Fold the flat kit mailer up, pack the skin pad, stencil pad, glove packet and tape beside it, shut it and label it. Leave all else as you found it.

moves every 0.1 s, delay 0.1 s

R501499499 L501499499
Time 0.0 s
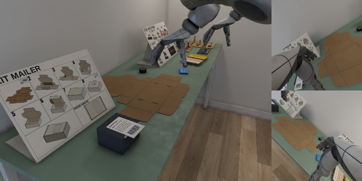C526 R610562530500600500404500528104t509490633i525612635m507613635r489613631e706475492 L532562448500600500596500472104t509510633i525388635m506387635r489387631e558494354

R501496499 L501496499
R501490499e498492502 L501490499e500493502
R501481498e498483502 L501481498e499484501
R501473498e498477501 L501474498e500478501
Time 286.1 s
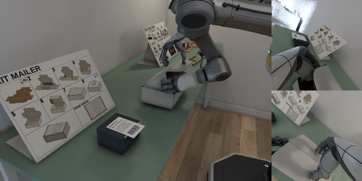C526 R544575487521597490412523541070t511507634i525592636m506592635r489592631e596473544 L529588458441540570571486569000t517460634i524444634m507443636r488443630e540505401

R501501501 Lt498485495
Rt501506500 Lt498485495
Rt501505500i500502500m500501500r500502500 Lt498484494m499506497
R500495498499501497500t500501500i500505500m500505500r500506500 Lt500473488i498512495m499509495r500502499
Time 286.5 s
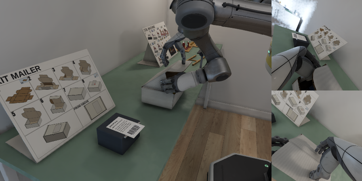C526 R544575487520597490411522541069t512507634i525592636m506592635r489592631e596472543 L529588458441540570571486569000t517460634i524444634m507442636r488443630e540505401

R498487494496502492500t501504500i500501500m500501500r500502500 Lt502465482i497516492m499512493r500503499
R500483492493502486500t500501500i500503500m500503500r500503500 Lt502466482
R504485494491501483500t499496500i500506500m500505500r500505500 Lt501469485m500511494
R505490496492500486500t498490500i500509500m500509500r500509500 Lt500485495i497507497m500505498r500501500
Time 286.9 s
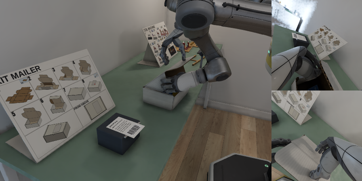C526 R544570484533593484417537541071t512509634i525596636m506596635r489597631e596475546 L529588458441540570571486569000t517458633i527445634m506443635r488444630e540505401

Rt498488500i500509500m500509500r500509500 Lt500501500i498499500m499499500r500499500
Ri500505500r500505500 Li498499500m499499500
Li499499500m500499500r500499500
Lt500500499i499499500m500499500r500499500
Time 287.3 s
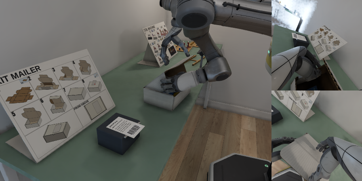C526 R545568483542588479420547538094t510496634i525606636m506606635r489606631e595479549 L529587458441540570571486568002t517461634i525443634m506442635r488442630e540504401

Lt500501500i500498500m500498500r500498500
Lt499505500i500493500m500493500r500494500
Lt499509501i500490501m500489500r500489501
Lt499507500i500491501m500492500
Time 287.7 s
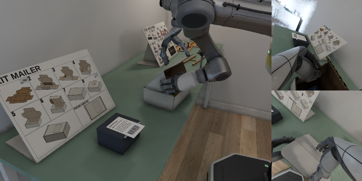C526 R545568483542588479420547538095t510496634i525606636m506606635r489606631e595479549 L529588458441540570571486568010t516464634i525438634m506437635r488438630e540505401

Lt500503500
Li500498500
Rt500501500
L511499495499500498500
L524500488497500495500
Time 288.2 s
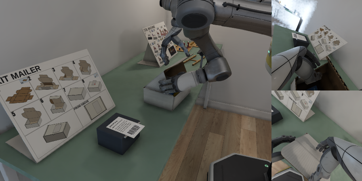C526 R545568483542588479420547538094t510496634i525606636m506606635r489606631e595479549 L529588458441540570571485568022t515469634i525431635m506431635r488430631e540505401

L521498477496501488500
L506494467495503480500t500501500i500498500m500498500r500498500e518456443
L487492462493503473500t499504500i500495500m500495500r500495500
L473491464492503469500t499508500i500492500m500492500r500492500e545443413
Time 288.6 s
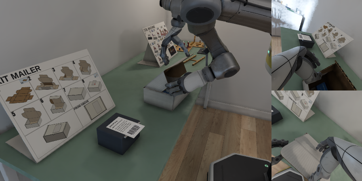C526 R545568483542588479420547538094t510496634i525606636m506606635r489606631e595479549 L536588450450553568570478568022t515469634i525431635m506430635r488430631e542497390

L457489479491501469500t498510500i500490500m500490500r500490500e539463436
Rt500499500 L442489496489499472500t498510500i500489500m500490500r500489500e519483474
L432490510487499474500t498510500i500489500m500490500r500489500e496504506
L430492515486499475500t498511500i500489500m500489500r500490500e482517523
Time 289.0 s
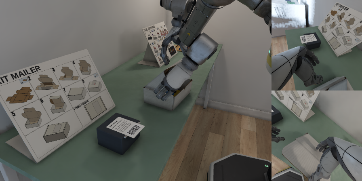C526 R546568482541589479420547538094t510497634i525606636m506606635r489606631e595479549 L521586439477577560557461572044t514479634i525419635m506419635r488418631e556481366

L440499525487502477500t498511500i500490500m500489500r500490500
L454508539490507480500t498511500i500490500m500489500r500490500
Rt500501500 L471515553492511483500t498510500i500490500m500490500r500489500
L483520560494512486500t498510500i500489500m500490500r500489500
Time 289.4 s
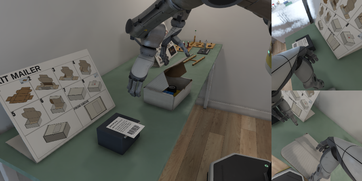C526 R545568483542588479420547538095t510495634i525606636m506606635r489606631e595479549 L497587448506589544545458579072t511493634i525405635m506404635r488404631e547490381

L492523563495513489500t498509500i500491500m500491500r500491500
L497524561496512490500
L506524554497509493500i500498500
L514523544
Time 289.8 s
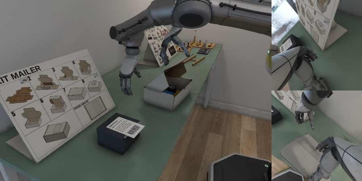C526 R545568483542588479420547538094t510496634i525606636m506606635r489606631e595479549 L493596472531589534549454574097t509505634i525392635m506393635r488392631e539507409

L520522538
L523522535
L523521530e505515528
L522518522e505509520
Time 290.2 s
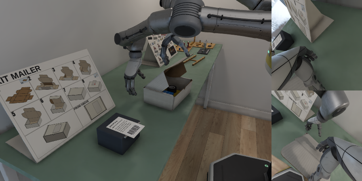C526 R545568483542588479420547538094t510496634i525606636m506606635r489606631e595479549 L499605489535588532551454573098t509506634i525392635m506392635r488392631e540516424

L516511512
L508504504
hold
hold
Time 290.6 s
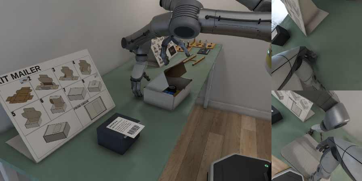C526 R545568483542588479420547538094t510496634i525606636m506606635r489606631e595479549 L505611495534588532551454573098t509506634i525392635m506392635r488392631e542517429

R503498500498504496500t500501500r500499500 L506499500500503500500
R505497500496508492500t501504500i500497500m500496500r500496500e496507502 L511499501500505500500
R505497500496510491500t501505500i500493500m500495500r500495500 L513499501500507500500
R505498499496509492500t501505500i500496500m500495500r500495500 L512499501500507501500
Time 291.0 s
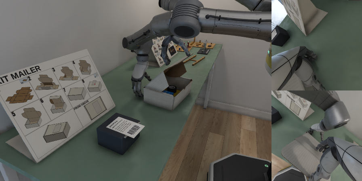C526 R546568483545585474425552541091t510498634i525605636m506605635r489605631e595480550 L507611495535588531553454571098t509506634i525392635m506392635r488392631e542516429

R505498498t501505500i500496500m500495500r500495500 L512499500500506501500
R504497498500502500500i500496500m500495500r500496500 L512498500500505500500
R505497497502500503500t500501500i500500499m501500500 L510499498
R505498497502500503500t501512500i500496500m500497500 L508499497500502500500
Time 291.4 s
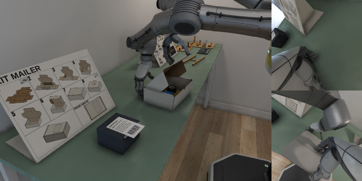C526 R548567482548581468432558545078t511504634i525598636m506599635r489598631e594481550 L512611496537589527560454566098t509506634i525392635m506392635r488392631e541514428

Rt501522499i499490500m500493499
Rt501521499i499489501r500496500
Rt500509500i500494500m500495500r500499500 L501499500
Rt500507499i500495499m500495500r500492500
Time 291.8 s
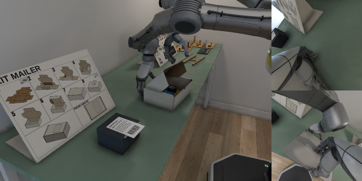C526 R549566481546583469431555546060t513516634i524592636m506593635r489596631e595479550 L513610495538589527561454565098t509506634i525392635m506392635r488392631e541513427

Rt500505499i500496499m500497500r500492500
R499500501500500499500t499501500i500501501m500501501r500497500 L501499499
R498500502t498492501i501509501m500507501r500508500
R497500503499500498500t498486500i501513500m500510500r500513500
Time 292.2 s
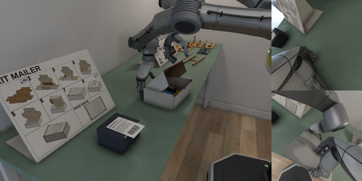C526 R548566482546583469431556547059t513515634i524589635m506591635r489589631e595479549 L514611495538589527561454565098t509506634i525392635m506392635r488392631e541513427

R497499502498500498500t498486499m500508499r500510500
R500500500499500500500t499491499m500504500
R503502498r500502500
R504502498501500501500t500499500
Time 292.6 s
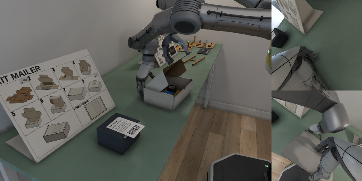C526 R547566482548582468432558546085t510501634i525601635m507601635r489602631e594481550 L513611495538589527561454565098t509506634i525392635m506392635r488392631e541513427

hold
Rt500501500
hold
R502500500501500501500
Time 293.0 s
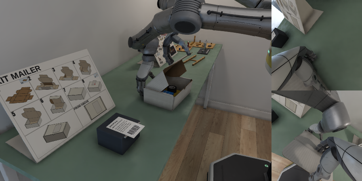C526 R548567482547582469432557546086t510500634i525601635m507602635r489602631e594480550 L513611495538589527561454565098t509506634i525392635m506392635r488392631e541513427

R503502498504500506500m500501500
R505504496507500511500
R507505495510500514500
R508506495511500515500
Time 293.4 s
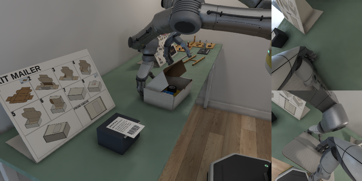C526 R548569482538589474427546550087t510499634i525601635m507602635r489603631e595477547 L514611495538589527561454565098t509506634i525392635m506392635r488392631e541513427

R508506495511500516500e504476468
R508507495510500515500m500499500e503478465
R507508496510500515500
R506508497511500515500i499500500
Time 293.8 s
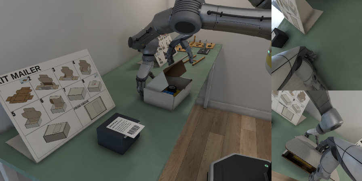C526 R550572480518598488419522555086t510500634i525602635m507602635r489603631e597467535 L514610495538589527561454565098t509506634i525392635m506392635r488392631e541513427

R505509497511500515500
R505510497511500515500
R503512498511500515500
R502512499510500514500
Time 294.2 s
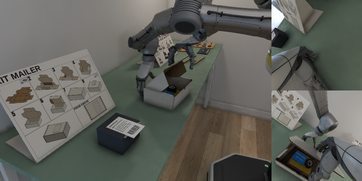C526 R551576480496600503417495556086t510500634i524602635m507602635r489603631e598461518 L513611495538589527561454565098t509506634i525392635m506392635r488392631e541513427

R502508499507500509500
Ri501499500
hold
hold
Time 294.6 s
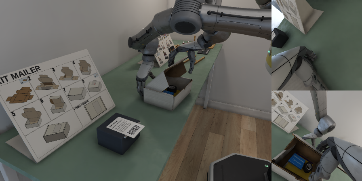C526 R550578480486598511418482555086t510500634i525602635m507602635r489603631e597462505 L513611495538589527561454565098t509506634i525392635m506392635r488392631e541513427

hold
R501492501494500493500
R500485502489500485500
R499481505486500481500
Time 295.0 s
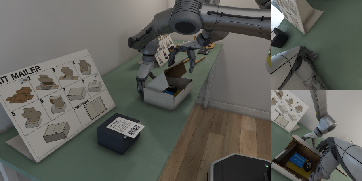C526 R551577480492599506418490556086t510500634i525602635m507602635r489603631e597462508 L513610494538589527561454565098t509506634i525392635m506392635r488392631e541513427

R498482505485499481500
R496484505485499481500
R495487504486500480500
R494489505486500479500
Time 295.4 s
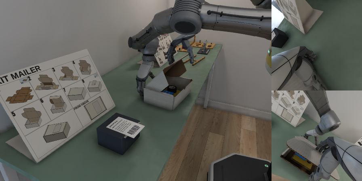C526 R550570481519597487419523554086t510500634i525602635m507602635r489603631e598464532 L514611495538589527561454565098t509506634i525392635m506392635r488392631e541513427

R494490505486500481500e494530536
R497493504491500488500
hold
hold
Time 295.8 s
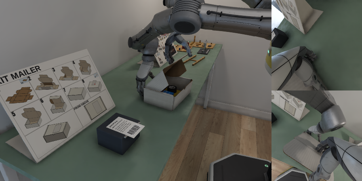C526 R549567482539588474427547549086t510500634i525602635m507602635r489603631e597473546 L513611495538589527561454565098t509506634i525392635m506392635r488392631e541513427

R501499498
R500499499499500499500
R498500501497500496500
R496499502495500493500
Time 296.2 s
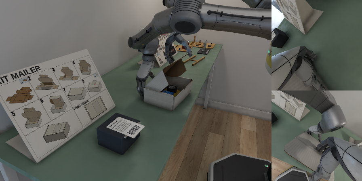C526 R549567482540588473427548549086t510500634i525602635m507602635r489603631e596474546 L514610495538589527561454565098t509506634i525392635m506392635r488392631e541513427

R495499502493500491500
R496499502493500491500
R497501502
R498503501
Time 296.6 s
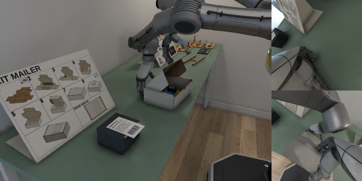C526 R547566482550580466434561544085t510500634i525602635m506601635r489603631e594480550 L513611495538589527561454565098t509506634i525392635m506392635r488392631e541513427

R499504501
R500505500501500502500
R501506499504500506500m500501500
R503506498507500510500
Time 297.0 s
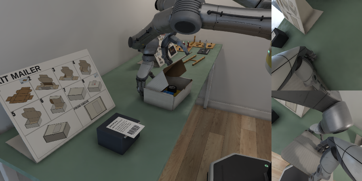C526 R546568483549581467433559544088t510497633i525602635m507601635r489603631e594482550 L514610495538589527561454565098t509506634i525392635m506392635r488392631e541513427

R506506497508500512500t501504501
R507505496508500512500
R507505496508500512500e503481479
R506505496508500512500t501504500
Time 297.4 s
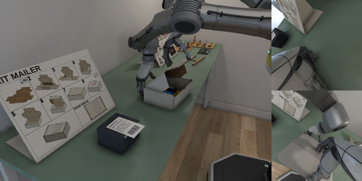C526 R547571482535590476425543550088t510498634i525602635m507602635r489603631e595476546 L514610495538589527561454565098t509506634i525392635m506392635r488392631e541513427

R505506497509500512500
R505505497508500512500t501506501
R503503498505500508500t501507501
R502502500 Lt500501499
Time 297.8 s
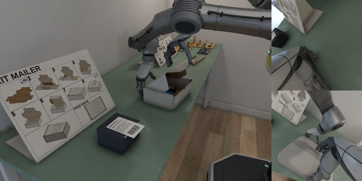C526 R549573481520597485419525554089t510497633i525602635m507602635r489603631e597468536 L513610495538589527561454565097t509506634i525392635m506392635r488392631e541513427

Rt501508501
Rt501509501
Rt501510501
Rt502511501
R500501500501500501500
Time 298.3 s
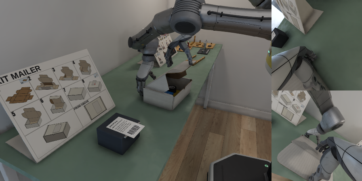C526 R549574481519597486419524554089t510497633i525602635m507602635r489603631e597467534 L513611495538589527561454565098t509506633i525392635m506392635r488392631e541513427

R501506499503500504500t502512501
R502510498505500506500 Lt500501500r500499500
R502513498506500508500t502513501
R501513500506500509500t502513502
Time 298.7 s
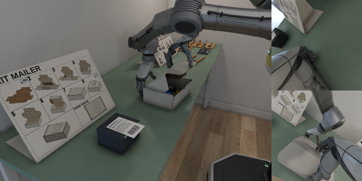C526 R549576480514598490418517555088t510498633i525602635m507602635r489603631e596466530 L513610495538589527561454565097t509505634i525392635m506392635r488391631e541513427

R499513501506500509500
R499511501505500508500t501509501e496501474 Lt500502500
R500506500t501504500 Lr501500500
R502502500502500502500t500502500
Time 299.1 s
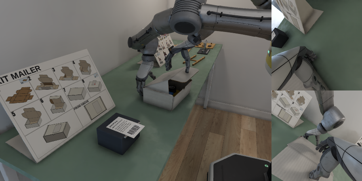C526 R548581481504600496417506555079t511507635i525602635m507602635r489603631e595465520 L513611495538589527561454565098t509506634i525392635m506392635r488391631e541513427

Rt500499500
Rt500497500 Lr499500500
Rt499496499
Rt499495499
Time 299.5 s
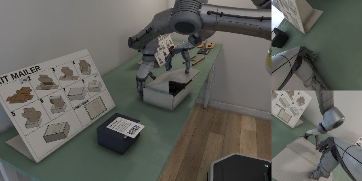C526 R548581481503600498417504556078t511508635i525602635m507602635r489603631e595465518 L513611495538589527561454565098t509506634i525392635m506392635r489391631e541513427

Rt499495499
Rt499495500
Rt499496500
Rt499497500
R500500501497500495500
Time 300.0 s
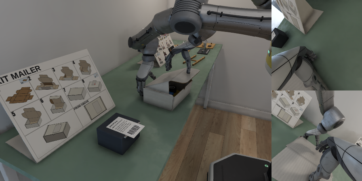C526 R548581481503600498417503556085t510501634i525602635m507602635r489603631e595465518 L513611495538589527561454565098t509506634i525392635m506392635r488391631e541513427

R498502502493500489500
R497503504490500486500
R497503504489500485500
R499501503492500489500e492529541 Lt500499500
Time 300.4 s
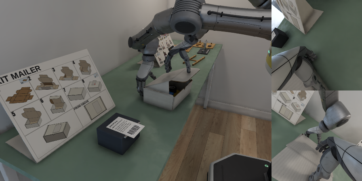C526 R548582481515598490418518555087t510499634i525602635m507602635r489603631e594469527 L513611495538589527561454565099t509507634i525392635m506392635r488391631e541513427

R500500501496500495500t500501500e491534537
Re491537533
Re492541530
Rt500501500e493543528
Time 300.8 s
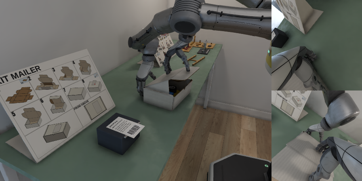C526 R547583481525595484421530553086t510499634i525602635m507602635r489603631e591481542 L514611495538589527561454565098t509506634i525392635m506392635r488391631e541513427

Rt500499500i500501500m500501500r500501500e494544525
R501500500497500497500t499496500i500505500m500504500r500504500e496537520
R500501500494501493500t499491499i499506500m500508500r500508500
R502500497495501493500t499491499i500509500m500509500r500509500
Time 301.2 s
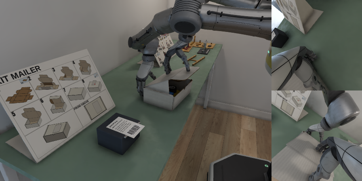C526 R547583482526595482421532553090t510498634i525604635m507604635r489604632e588497552 L513611495538589527561454565098t509506634i525392635m506392635r488391631e541513427

R506498494498500497500
R508497491t500499500i500503500m500504500
R509498490501500502500
R508500491504500507500
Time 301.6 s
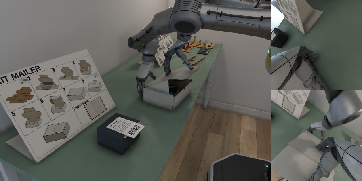C526 R549582480531592478423538552104t509489633i525613635m506615635r489613632e588499553 L514611495538589527561454565098t509506634i525392635m506392635r488391631e541513427

R507504493508500512500m500497501
R507508493510500514500
R508513493511500515500
R508516494511500516500
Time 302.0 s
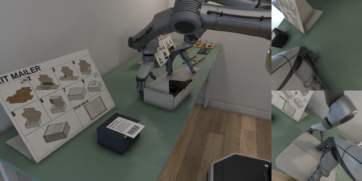C526 R551584477518597487419523555104t509490633i525612635m506613635r489613632e587495546 L514611495538589527561454565098t509506634i525392635m506392635r488391631e541513427

R508519495512500516500
R506519496512500516500
R504519497511500516500
R501518500511500517500
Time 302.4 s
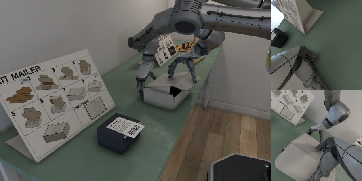C526 R553591476497600502417496556104t509488632i525611635m506613635r489613632e582494531 L514611495538589527561454565098t509506634i525392635m506392635r488391631e541513427

R499517502511500516500t500503501
R499511502508500512500t501504501
R499505501
Rt501505502
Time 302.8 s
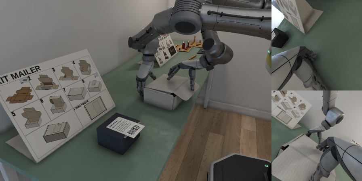C526 R552597477477596515420472554104t508487632i525611635m506613635r489613632e579498517 L513611495538589527561454565098t509506634i525392635m506392635r488391631e541513427

R500501501501500501500t501506502
hold
Rt501506502
Lr500501500
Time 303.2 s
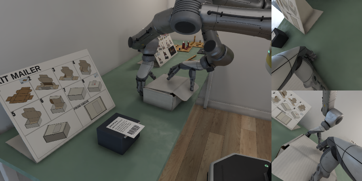C526 R551598477475595516421470553104t509488632i525611635m506613635r489613632e579498516 L513611495538589527561454565098t509506634i525392635m506392635r488391631e541513427

R499501503t501506502
R496503504500501500500
R493503506t501507502
R492501507500501500500
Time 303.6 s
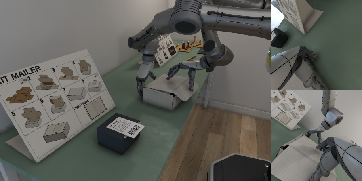C526 R551598477476596516421471554104t508488632i525611635m506613635r489613632e579498516 L513610495538589527561454565098t509506634i525392635m506392635r489391631e541513427

R492498507499500499500t501510503
R492496507498500497500t502512504 Lt500501500
R494496505498500498500t502514504 Lr500500501
Rt502514504
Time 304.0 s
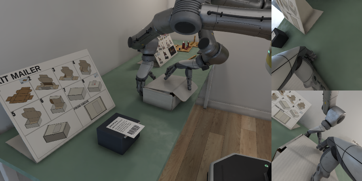C526 R548597479479597515420474555104t508485631i525611635m506613635r489613632e580498520 L513610495538589527561454565097t509505634i525392635m506392635r489391631e541513427

R500499502
Rt502513504
Rt502513504 Lt500502499
R500497501498500497500
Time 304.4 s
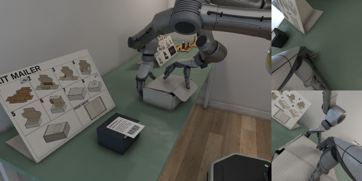C526 R547597479480597514420476555104t509488632i525611635m506613635r489613632e580497522 L513610495538589527561454565097t509505634i525392635m506392635r489391632e541513427

R500492501494500491500t502513504 Lr500500499
R500488502491500487500
R499486503490500487500t501504501
R498484502490499487500t499496499
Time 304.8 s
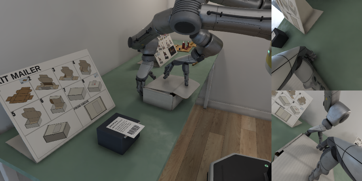C526 R547594479493600505418491556096t510500636i525611635m506613635r489613632e582495529 L513611495538589527561454565098t509506633i525392635m506392635r489391631e541513427

R496484503490499486500t499491498
R495484504490500486500t499491498
R495483505490500486500t499494498
R494482505490500486500
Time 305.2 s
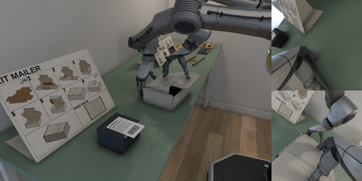C526 R546588480512599492418514556104t509491634i525611635m506613635r489613632e585494541 L513611495538589527561454565099t509507633i525392635m506392635r489391631e541513427

R494483505490500487500
R496488503492500491500 Lt500499501
hold
R501498500
